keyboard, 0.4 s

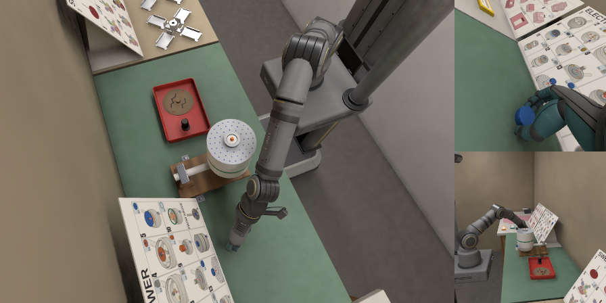R 73 792 59, 0 100 0, -53 0 -85, 33, tips 13 16 104, 20 62 105, 5 62 105. Base. Camera 804, 5 92 38, 100 -5 0

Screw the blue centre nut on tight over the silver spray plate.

> x17 thumb 0 6 -1 index 0 -3 0 middle 0 -3 0
